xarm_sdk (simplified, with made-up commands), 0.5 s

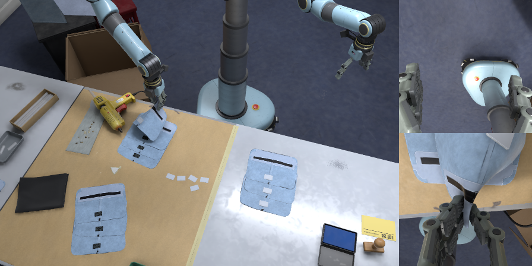R 226 -493 827, 0 0 -100, -75 -67 0, 3. L 501 241 901, 0 0 -100, 0 -100 0, 104. Camera 1112 -682 1931, -51 21 -83, 44 90 -5
right.set_servo_cartesian([226.4, -492.7, 826.5, 179.9, -0.2, -48.2])
right.set_gripper_position(27)
left.set_servo_cartesian([500.9, 241.1, 901.2, -180.0, 0.0, 0.0])
left.set_gripper_position(850)

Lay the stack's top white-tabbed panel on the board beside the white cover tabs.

right.set_servo_cartesian([232.7, -498.8, 838.6, 180.0, -0.1, -48.2])
right.set_gripper_position(46)
left.set_servo_cartesian([500.8, 241.2, 901.1, -180.0, 0.0, 0.0])
